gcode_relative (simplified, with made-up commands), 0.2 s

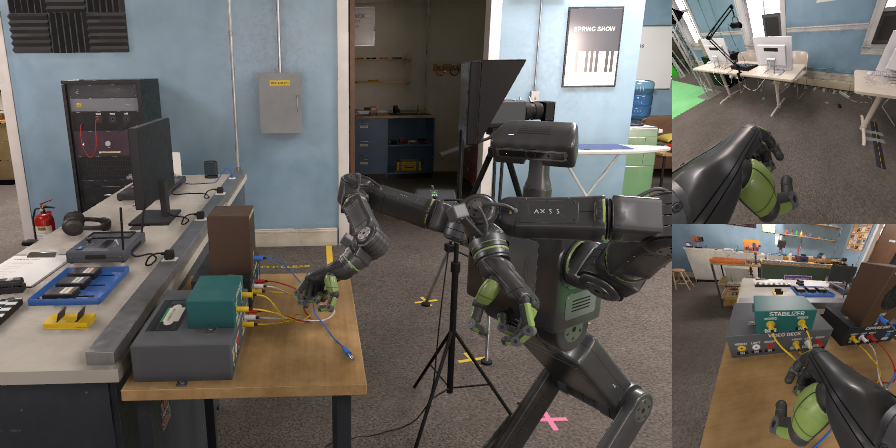R 505 -229 951, 44 26 -86, 51 -86 1, 14, tips 17 27 107, 17 67 108, 7 44 74, -10 40 66, -21 40 59. L 492 330 1106, 51 12 -85, 24 -97 1, 12, tips 17 -27 106, 18 -66 108, 6 -43 74, -10 -40 66, -21 -39 59. Base. Camera 1103 895 1516, -49 -83 -26, -86 51 -1

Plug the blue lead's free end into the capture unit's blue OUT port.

T1 G91 G1 X-15.6 Y8.8 Z-10.1 A0.1 B0.0 C7.9 S14.1
T2 G91 G1 X0.0 Y-0.3 Z0.1 A0.0 B0.0 C0.0 S11.9
